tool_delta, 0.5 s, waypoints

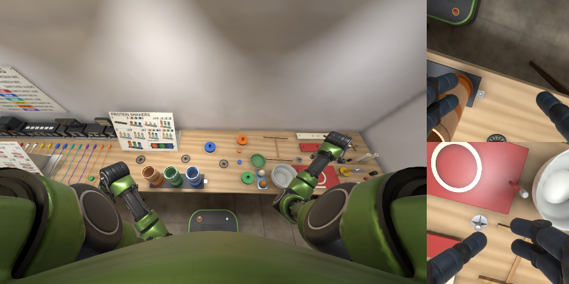R 597 751 333, 0 100 -1, -94 -1 -34, 22, tips 0 -19 144, 12 20 145, -12 20 145. L -442 746 145, -1 100 -3, -97 -2 -23, 76, tips 0 47 146, 12 -46 147, -12 -46 147. Base. Camera 968, 0 86 51, 100 0 0

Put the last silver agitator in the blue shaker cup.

R428446591501499466504t500497502i500501501m500501501 L535588512503497469501t500500500i500500500m500500500 B500500500
